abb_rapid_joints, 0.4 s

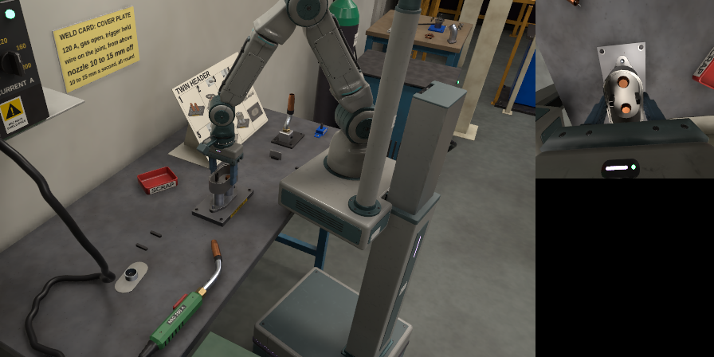R joints -53 25 -6 127 5 29 121, 323 290 104, 0 -1 -100, 98 21 0, 58. Torso joints 601. Base. Camera -457 1079 892, 50 -64 -58, -77 -64 5
MoveAbsJ [-53.5,25.2,-6.4,126.9,5.1,28.6,121.4], vmax, fine, tool0;
g_MoveTo 57.8;
Set_torso [600.6];
Set_base [0.0,0.0,0.0];

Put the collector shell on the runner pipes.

MoveAbsJ [-53.5,25.3,-6.4,126.8,5.1,28.6,121.4], vmax, fine, tool0;
g_MoveTo 69.8;
